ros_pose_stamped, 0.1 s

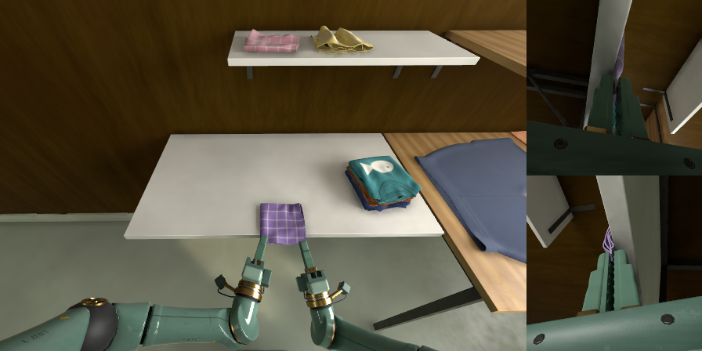R 415 -118 752, 93 21 29, 29 -1 -96, 3. L 422 0 763, 96 -26 1, -2 -1 100, 5. Base. Head 0 48. Camera 155 0 1347, 67 0 -74, 0 -100 0
right_pose: {position: {x: 0.4146, y: -0.1179, z: 0.7517}, orientation: {x: -0.481, y: 0.355, z: -0.523, w: 0.608}}
right_gripper: {position: 0.0034}
left_pose: {position: {x: 0.4223, y: -0.0002, z: 0.7628}, orientation: {x: 0.562, y: 0.420, z: 0.437, w: 0.562}}
left_gripper: {position: 0.0050}
base: {forward: 0.0000, left: 0.0000, turn_left: 0.000}
head: {pan: 0.002, tilt: 0.836}

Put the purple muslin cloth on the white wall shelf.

right_pose: {position: {x: 0.4109, y: -0.1176, z: 0.7597}, orientation: {x: -0.506, y: 0.378, z: -0.495, w: 0.596}}
right_gripper: {position: 0.0001}
left_pose: {position: {x: 0.4217, y: 0.0004, z: 0.7663}, orientation: {x: 0.562, y: 0.425, z: 0.437, w: 0.559}}
left_gripper: {position: 0.0000}
base: {forward: -0.0001, left: 0.0001, turn_left: 0.000}
